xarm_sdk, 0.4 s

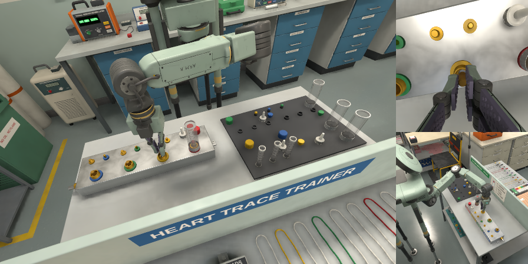R 648 -247 97, -2 1 -100, 21 98 0, 9. Base. Camera 1040 -175 521, -69 11 -71, 26 96 -11
arm.set_servo_cartesian([648.1, -246.9, 97.4, -180.0, -1.4, 167.9])
arm.set_gripper_position(62)
base.move(0.0, 0.0, 0.0)

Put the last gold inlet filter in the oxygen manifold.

arm.set_servo_cartesian([647.8, -246.8, 82.4, -179.9, -1.4, 167.8])
arm.set_gripper_position(0)
base.move(-0.1, -0.1, 0.0)
